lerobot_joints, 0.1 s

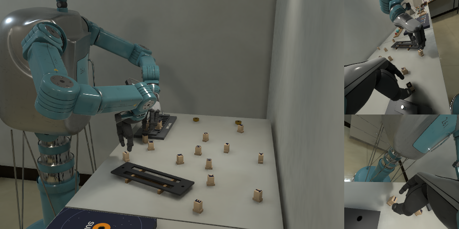R joints 54 66 -67 117 103 -72 -81, 319 -236 59, 0 0 -100, -52 85 0, 19, tips 15 23 124, 15 71 126, 6 43 74. L joints 71 22 -89 104 63 -48 24, 382 -69 58, -23 -11 -97, -44 90 0, 19, tips 16 -23 124, 16 -71 126, 6 -44 74. Torso joints 267. Base. Camera 460 -1396 564, 1 95 -32, 100 -2 0
{"right_j1.pos": 54.3, "right_j2.pos": 66.5, "right_j3.pos": -67.4, "right_j4.pos": 117.1, "right_j5.pos": 103.1, "right_j6.pos": -71.8, "right_j7.pos": -81.4, "right_grip.pos": 20, "right_thumb_x.pos": 14.8, "right_thumb_y.pos": 22.8, "right_thumb_z.pos": 124.1, "right_index_x.pos": 15.3, "right_index_y.pos": 70.7, "right_index_z.pos": 125.7, "right_middle_x.pos": 6.2, "right_middle_y.pos": 43.3, "right_middle_z.pos": 74.1, "left_j1.pos": 71.4, "left_j2.pos": 21.5, "left_j3.pos": -89.1, "left_j4.pos": 103.7, "left_j5.pos": 62.8, "left_j6.pos": -47.8, "left_j7.pos": 23.8, "left_grip.pos": 20, "left_thumb_x.pos": 15.6, "left_thumb_y.pos": -23.3, "left_thumb_z.pos": 124.4, "left_index_x.pos": 15.6, "left_index_y.pos": -70.6, "left_index_z.pos": 125.7, "left_middle_x.pos": 6.1, "left_middle_y.pos": -43.7, "left_middle_z.pos": 74.1, "t1.pos": 267.4, "forward.pos": 0.0, "left.pos": 0.0, "turn_left.pos": 0.0}

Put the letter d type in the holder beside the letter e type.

{"right_j1.pos": 54.1, "right_j2.pos": 66.5, "right_j3.pos": -67.4, "right_j4.pos": 116.6, "right_j5.pos": 103.5, "right_j6.pos": -71.9, "right_j7.pos": -81.8, "right_grip.pos": 20, "right_thumb_x.pos": 14.8, "right_thumb_y.pos": 23.0, "right_thumb_z.pos": 124.1, "right_index_x.pos": 14.9, "right_index_y.pos": 70.7, "right_index_z.pos": 125.6, "right_middle_x.pos": 6.6, "right_middle_y.pos": 43.7, "right_middle_z.pos": 73.8, "left_j1.pos": 71.3, "left_j2.pos": 21.7, "left_j3.pos": -89.1, "left_j4.pos": 103.9, "left_j5.pos": 62.7, "left_j6.pos": -47.8, "left_j7.pos": 23.9, "left_grip.pos": 20, "left_thumb_x.pos": 15.5, "left_thumb_y.pos": -23.4, "left_thumb_z.pos": 124.4, "left_index_x.pos": 15.5, "left_index_y.pos": -70.4, "left_index_z.pos": 125.6, "left_middle_x.pos": 6.0, "left_middle_y.pos": -43.9, "left_middle_z.pos": 74.3, "t1.pos": 267.4, "forward.pos": 0.1, "left.pos": 0.0, "turn_left.pos": 0.0}
